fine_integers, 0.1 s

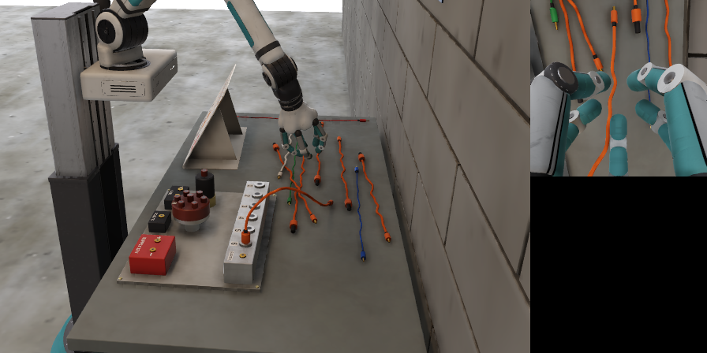R 609 -167 225, 31 27 -91, 56 -83 -6, 35, tips 0 -26 147, 25 -8 147, 15 21 146, -15 21 146, -24 -8 146. Base. Camera 629 -1648 832, -8 90 -42, 100 10 0
60924,-16705,22481,-27864,-8261,-5697,3545,0,-2565,14671,2504,-785,14688,1479,2085,14633,-1539,2091,14622,-2410,-822,14617,0,0,0

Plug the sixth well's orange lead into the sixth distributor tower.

62773,-13812,21455,-28060,-6123,-4810,3573,0,-2553,14642,2495,-773,14692,1493,2036,14615,-1516,2033,14603,-2413,-766,14598,0,13,0
